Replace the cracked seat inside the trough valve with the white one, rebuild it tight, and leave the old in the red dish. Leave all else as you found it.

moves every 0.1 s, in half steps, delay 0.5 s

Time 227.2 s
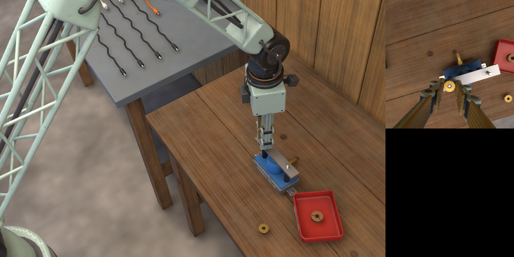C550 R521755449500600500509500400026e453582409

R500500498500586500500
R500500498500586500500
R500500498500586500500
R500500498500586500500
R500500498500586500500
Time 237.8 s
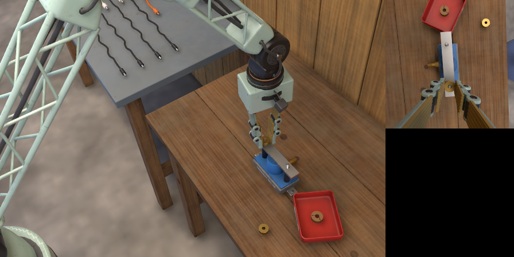C550 R521755449500600500401500484026e453582410

R498500498500584500500
R498500498500586500500
R498500498500586500500
R498500498500586502500
R498500498500586502500
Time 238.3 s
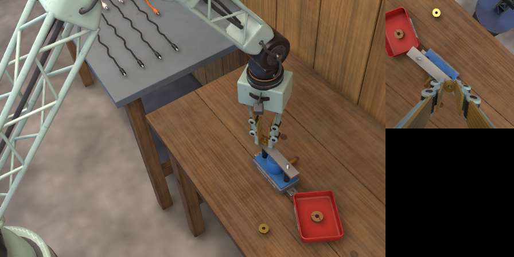C550 R521755449500600500418500557026e453582410

R498500498500584502500
R498500498500584500500
R498500498500586500500
R498500498500586500500
R498500498500586500500
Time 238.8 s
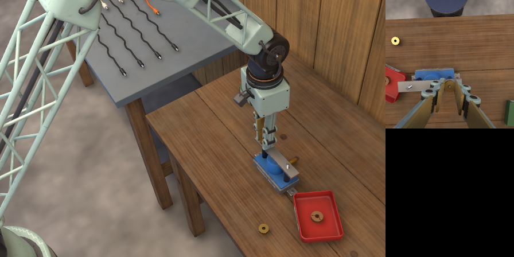C550 R521755449500600500481500598026e453582410

R498500498500586500500
R498500498500586500500
R498500498500586500500
R498500498500586500500
R498500498500586500500
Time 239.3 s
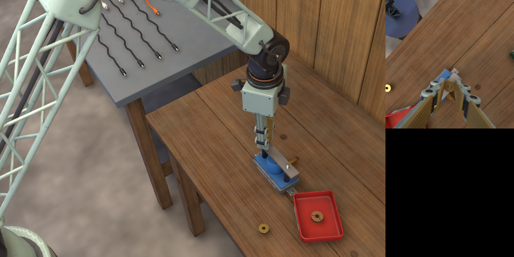C550 R521755449500600500561500579026e453582410

R498500498500584500500
R498500498500584500500
R498500498500586500500
R498500498500586500500
R498500498500586500500
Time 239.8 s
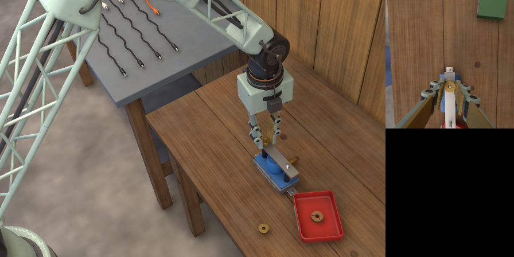C550 R521756449500600500599500514026e453582410

R500500498500566500500
R500500498500534500500
hold
R498500498500502500500
hold
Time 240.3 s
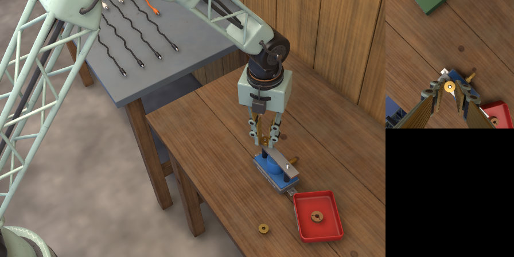C550 R521756449500600500585500448026e453582410

R500500498500500500510
R500500498500500500509
hold
hold
hold
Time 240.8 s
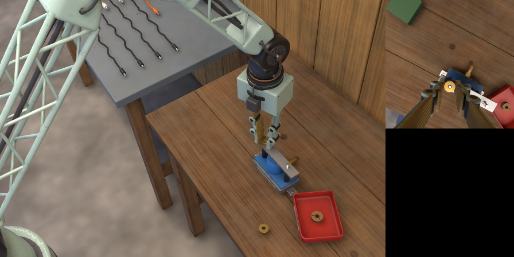C550 R521756449500600500577500436026e453582410

hold
R500500500500482500500
R500500500500450500500
R500500500500424500500
R500500500500416500500
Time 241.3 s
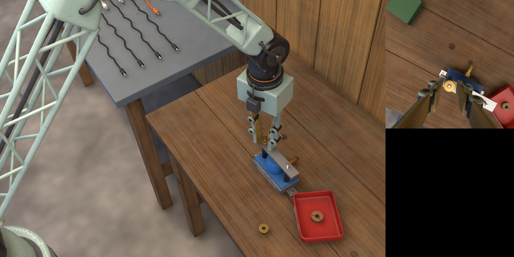C550 R521756449500600500577500436035e453582409

R500500500500416500500
R500500500500416500500
R500500500500416500500
R500500500500416500500
R500500500500416500500
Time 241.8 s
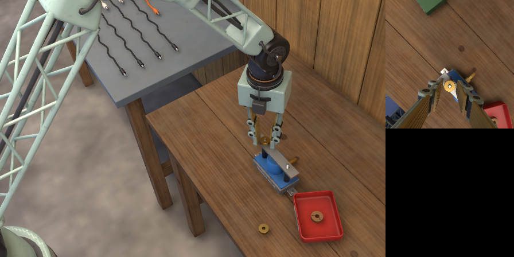C550 R521756449500600500597500477035e453582409

R500500500500416500500
R500500500500416500500
R500500500500416500500
R500500500500416500500
R500500500500416500500
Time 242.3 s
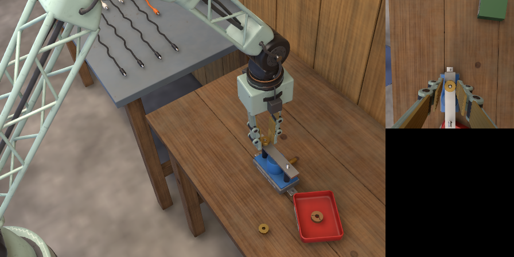C550 R521756449500600500586500552035e453582409

R500500500500416500500
R500500500500416500500
R500500500500416500500
R500500500500416500500
R500500500500416498500
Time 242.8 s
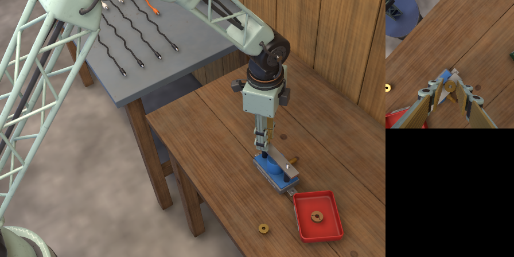C550 R521756449500600500525500597035e454582409

R500500500500416498500
R498498500500416500500
R500500500500416500500
R500500500500416500500
R500500500500416500500
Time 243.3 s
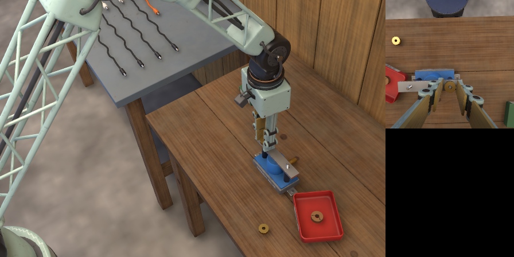C550 R521756449500600500444500583035e453582409

R500500500500416500500
R500500500500416500500
R500500500500418500500
R500500500500418500500
R500500500500416500500
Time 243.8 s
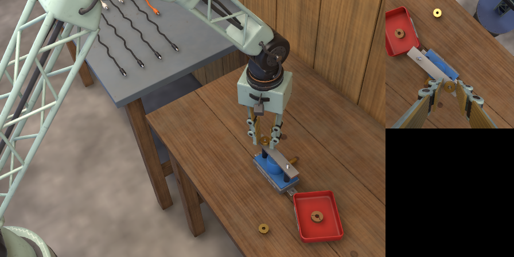C550 R521755449500600500404500528035e453582409

R500500500500416500500
R500500500500416500500
R500500500500416498500
R500500500500416498500
R500500500500416500500
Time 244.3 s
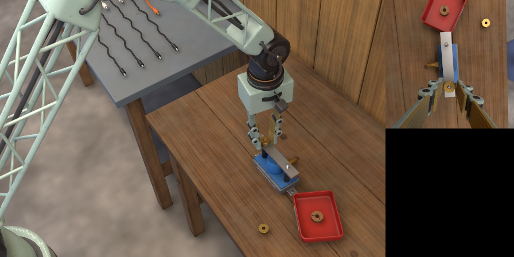C550 R521755449500600500411500454035e453582409

R500500500500416500500
R500500500500418500500
R498500500500444500500
R500500500500476500500
hold
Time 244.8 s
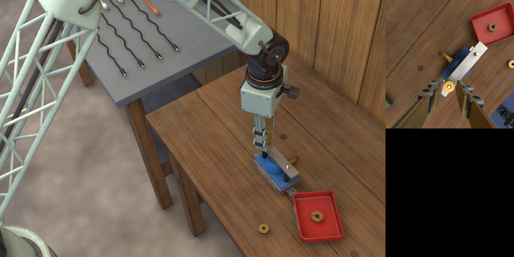C550 R521755449500600500469500405035e453582409

hold
R500500500500502500479
hold
hold
hold
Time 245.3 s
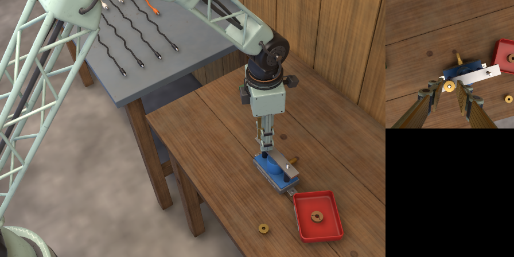C550 R521755449500600500509500400035e453582409

R500500498500502500500
R500500498500528500500
R500500498500562500500
R500500498500582500500
R500500498500586500500
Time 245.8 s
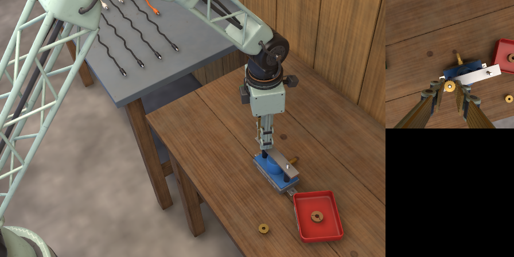C550 R521755449500600500509500400026e453582410

R500500498500588500500
R500500498500588500500
R500500498500588500500
R500500496500586500500
R500500496500586500500
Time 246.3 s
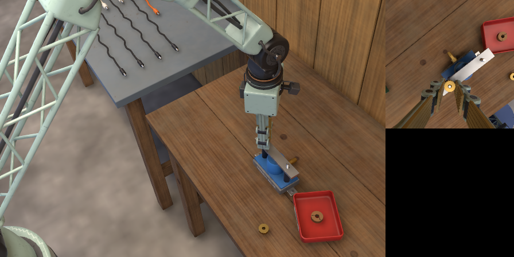C550 R521756449500600500458500409026e453582410

R500500496500588500500
R500500496500580500500
R500500496500558500500
R498500496500538500500
R498500496500530500500
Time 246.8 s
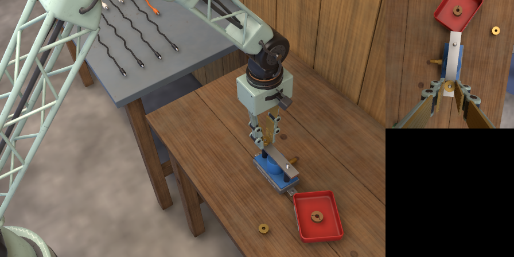C550 R521756449500600500404500472026e453582410

R498500496498528500500
R498500496498528500500
R498500496498532502500
R498500496500550500500
R498500496500572500500
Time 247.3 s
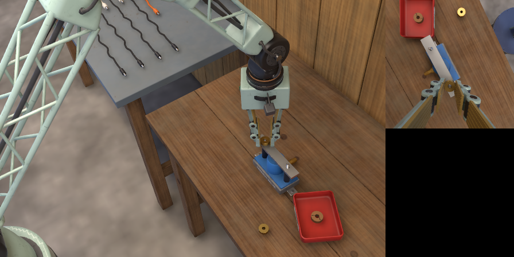C550 R521756449500600501401500513026e453582409

R498500496500584502500
R498500496500586502500
R498500496500574502500
R498500496500556502500
R498500498500536502500
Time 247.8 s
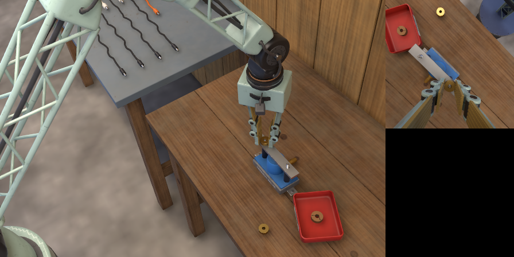C550 R521756449501600501414500552026e453582409

R498500498500522502500
R498500498500514500500
R498500496500514500500
R498500498500514500500
R498500498500514502500
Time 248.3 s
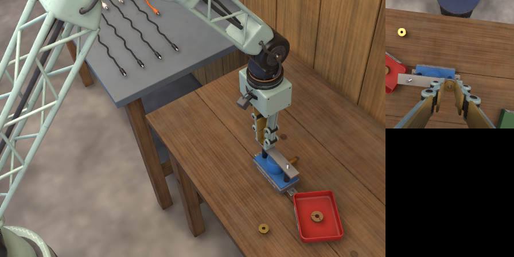C550 R521756449500600500456500590026e453582410

R498500498500522502500
R498500498500532502500
R498500498500530500500
R498500498500522500500
R498500498500518500500
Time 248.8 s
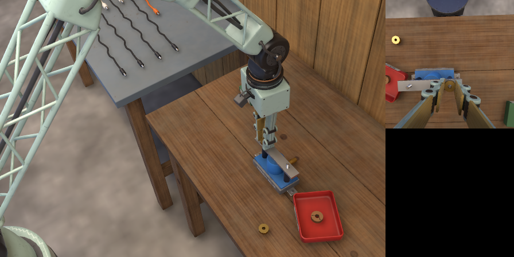C550 R521756449500600500467500594026e453582410

R500500500500498500500
hold
R500500500500496500500
hold
hold
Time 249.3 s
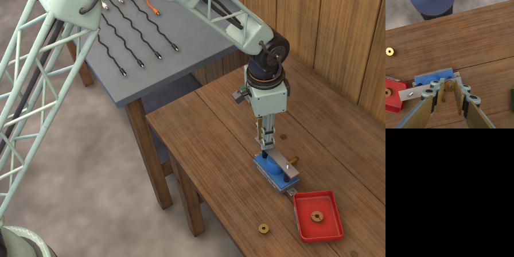C550 R521756449500600500487500599026e453582410

R500500500500528500500
R500500500500550500500
R500500500500540500500
R500500500500518500500
hold
hold
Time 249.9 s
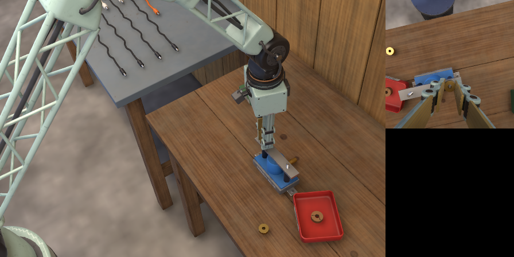C550 R521756449500600500490500599025e453582410

R500500500500502500518
hold
hold
hold
hold
hold
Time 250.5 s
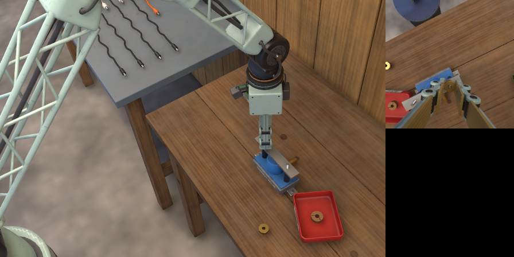C550 R521756449501600500507500600026e453582410

R500496500
R500478500500494500500
R500458496500486500500
R497448482500478500500
R496456460500472500500
R491480430500468502500
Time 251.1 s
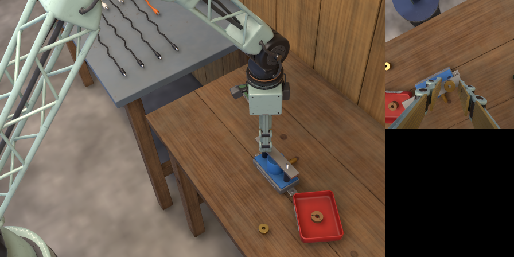C550 R521755449500600500507500600044e453582410

R488504406500468502500
R489524394500468502500
R487530391498470500500
R487534391498470500500
R487532391496468500500
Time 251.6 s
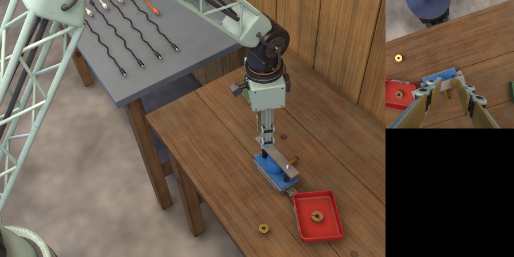C550 R520746441501600500487500599044e448575402

R487536391496468500500
R487542398496468500500
R490558412496468500500
R491568432496470500500
R494566460496476502500
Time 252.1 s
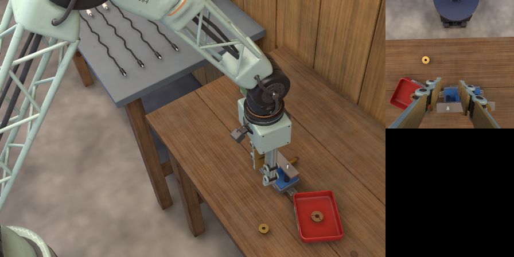C550 R517753413501600501459499591044e451573388

R499548484496482500500
R500528498
hold
hold
hold
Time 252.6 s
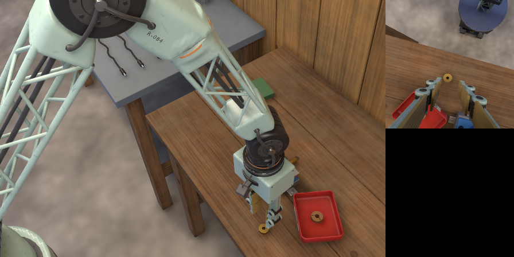C550 R514769392499600501435499576044e461578379

R500518498500500500500
R500536496
R502542498
R500532500
R500516500
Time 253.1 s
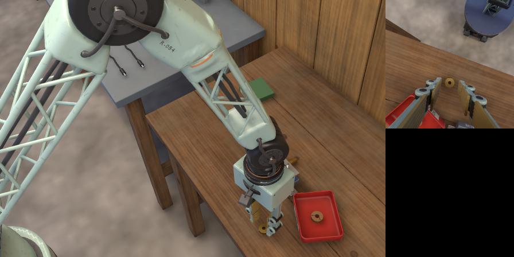C550 R514771392500600500433500574044e464581380

R500506500
hold
hold
R500500500500500500476
hold
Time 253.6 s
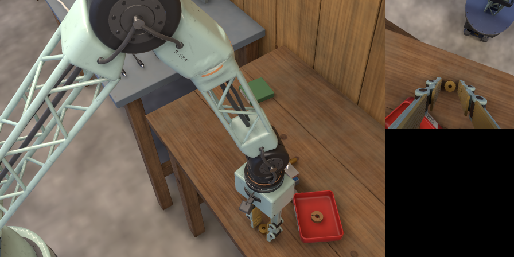C550 R514779392500600500433500574044e469586381

hold
hold
hold
hold
R500498500500496500500
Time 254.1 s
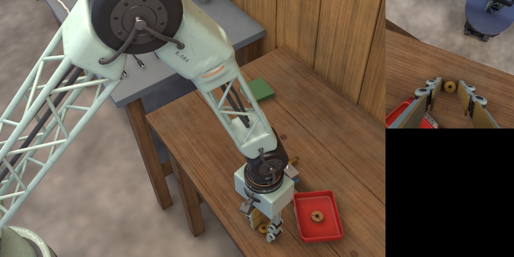C550 R514779392500600500433500574037e469586381

R500488500500484500491
R500474500500470500500
R500454500500464500500
R502442504500462500500
R509436514500462500500
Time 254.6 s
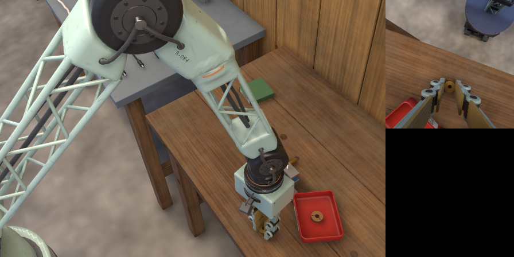C550 R514779392500600500432500573026e469586381

R515438527500462502500
R526446543498464502500
R533454555500464502500
R537464562500462500500
R537468566502462498500
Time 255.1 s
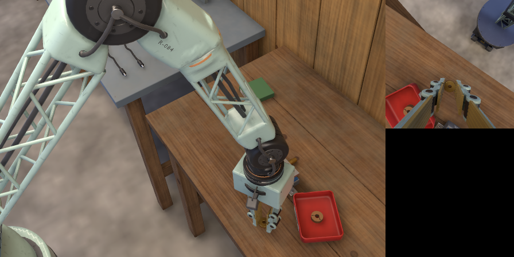C550 R515767393501600500413501549026e461578379

R537470566502462498500
R539470564502462498500
R537472564502462500500
R535474560502462500500
R530480551502462500500
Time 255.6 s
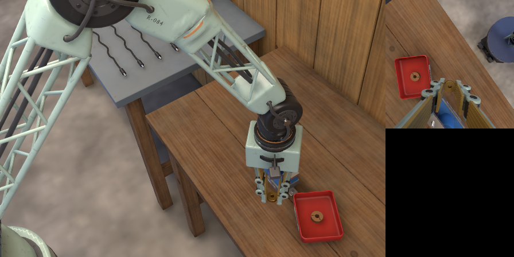C550 R524755409500600499401500513026e456576386

R524488541502464498500
R515502525504464498500
R507512514502464498500
R502512506502478498500
R500504502502492500500
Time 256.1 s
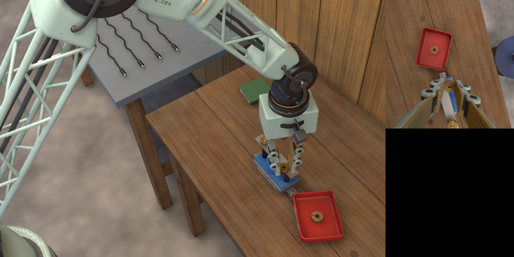C550 R532748423499600499402499482026e457579393

hold
hold
R500510500
R500520500
R500526500
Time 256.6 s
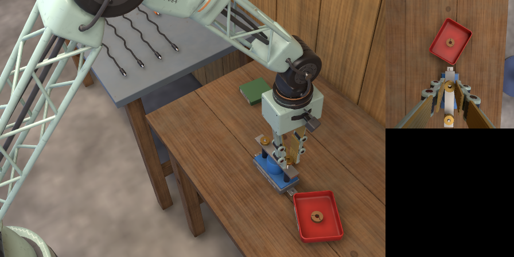C550 R534749427500600500409500459026e458580395

R500524500
R500514500
hold
hold
R500500500500536498500
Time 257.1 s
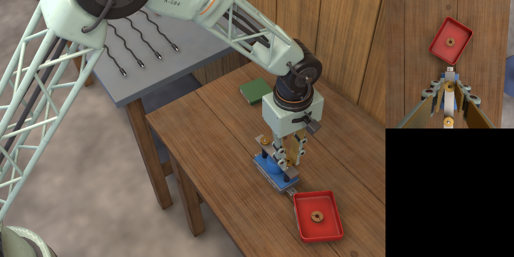C550 R534753427500600500409500459026e460582396

R500500500500570498500
R500500500500584500500
R500500500500582502500
R500500500500582500500
R500500500500584500500
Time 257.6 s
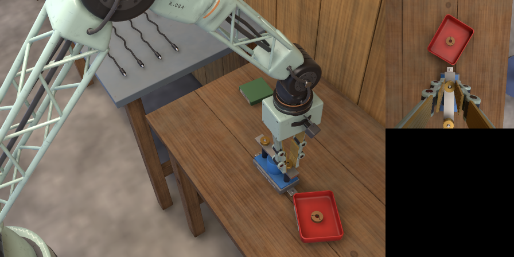C550 R534755427500600500403500475025e460583396

R500500500500586500500
R502500500500586500500
R500500500500584500500
R502500500500586500500
R502500500500586500500
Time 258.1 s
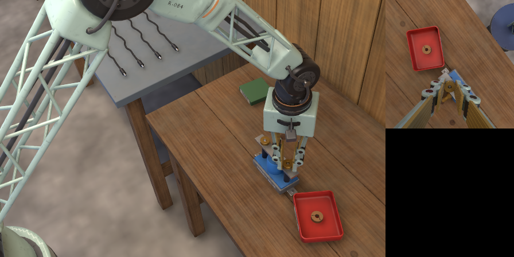C550 R534755427500600500409500542025e460583396

R502500500500586500500
R500500500500586500500
R500500498500586500504
R500500498500586500500
R500500498500586500500
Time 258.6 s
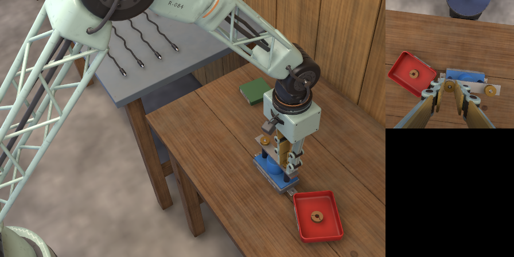C550 R534755427500600500473500596025e461583396

R500500500500586500500
R500500500500586500500
R500500500500586500500
R500500500500586500500
R500500500500586500500
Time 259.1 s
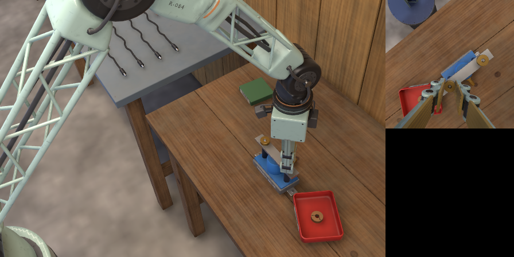C550 R534755427500600500549500587025e461583396

R500500500500584500500
R500500500500584500500
R500500500500582500500
R500500500500584500500
R500500500500584500500
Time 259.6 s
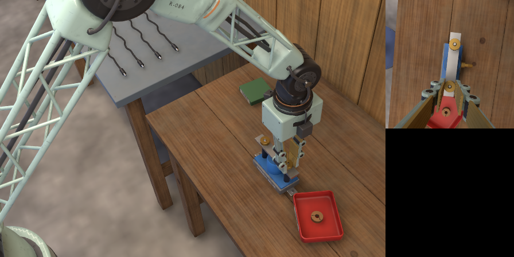C550 R534755427500600500594500534025e461583396

R500500500500586500500
R500500500500584500500
R500500500500558500500
hold
R500500500500504500500
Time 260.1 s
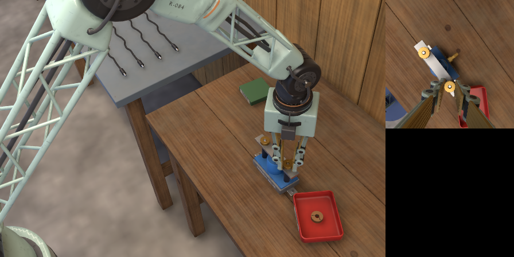C550 R534755427500600500591500460025e461583396

hold
hold
R500500500500502500510
hold
hold
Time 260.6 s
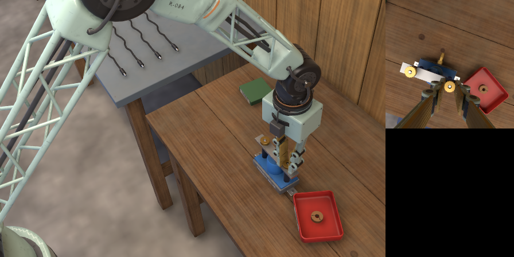C550 R534755427500600500567500426025e461583396

hold
R500500500500496500500
R500500500500472500500
R500500500500440500500
R500500500500420500500
R500500500500416500500
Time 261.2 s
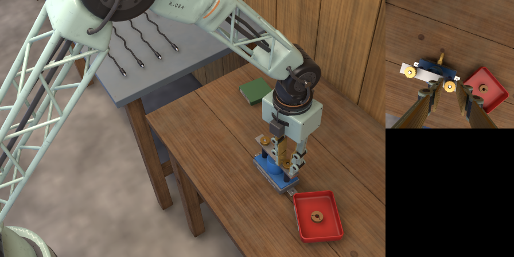C550 R534755427500600500567500425035e461583396

R500500500500416500500
R500500500500416500500
R500500500500416500500
R500500500500416500500
R500500500500416500500
